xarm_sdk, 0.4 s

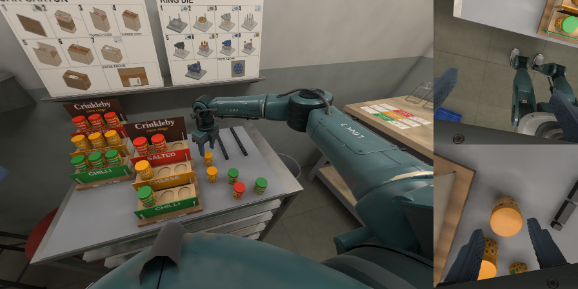R 550 -99 106, 0 -1 -100, 58 -81 1, 51. L 296 294 394, 0 0 -100, 0 -100 0, 110. Base. Head -15 43. Camera 109 -22 551, 71 -19 -68, -26 -96 0
right.set_servo_cartesian([549.8, -98.5, 105.6, 179.7, 0.4, 35.6])
right.set_gripper_position(392)
left.set_servo_cartesian([295.7, 293.7, 393.6, 180.0, 0.0, 0.0])
left.set_gripper_position(850)
base.move(0.0, 0.0, 0.0)
head.move(-15.2, 42.9)

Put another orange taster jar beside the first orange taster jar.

right.set_servo_cartesian([550.7, -98.8, 78.6, 180.0, 0.0, 35.7])
right.set_gripper_position(421)
